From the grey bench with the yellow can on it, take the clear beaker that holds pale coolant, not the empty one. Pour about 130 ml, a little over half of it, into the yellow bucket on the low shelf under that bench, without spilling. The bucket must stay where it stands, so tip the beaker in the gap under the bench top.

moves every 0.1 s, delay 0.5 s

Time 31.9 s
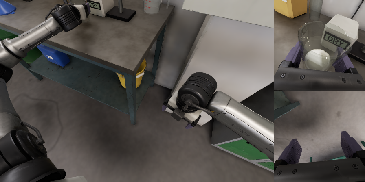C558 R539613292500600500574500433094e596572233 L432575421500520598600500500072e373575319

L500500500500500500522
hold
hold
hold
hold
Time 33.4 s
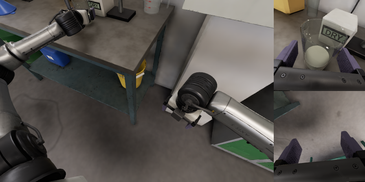C558 R539613292500600500574500433094e596572233 L433577414501521598600500499094e372586317

L500474471
L500476477
L501481484
L501486489
L500493494
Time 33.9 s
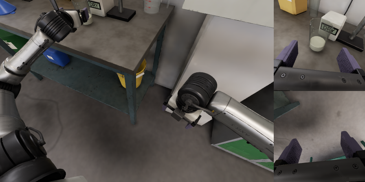C558 R539613292500600500574500433094e596572233 L432566392501521598600500499094e370597312

hold
L500500500
hold
hold
hold
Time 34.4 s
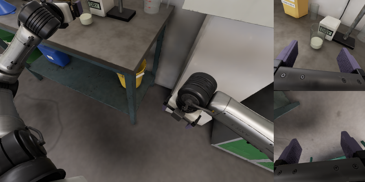C558 R539613292500600500574500433094e596572233 L432557384501521598600500499094e370595313

hold
hold
hold
hold
hold
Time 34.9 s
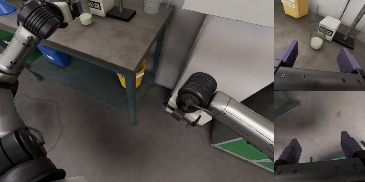C558 R539613292500600500574500433094e596572233 L432557384501521598600500499094e370595313

hold
hold
hold
hold
hold
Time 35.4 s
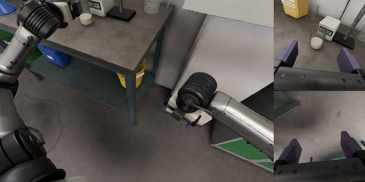C558 R539613292500600500574500433094e596572233 L432557384501521598600500499094e370595313

hold
hold
hold
hold
hold
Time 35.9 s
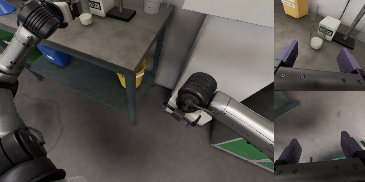C558 R539613292500600500574500433094e596572233 L432557384501521598600500499094e370595313

done
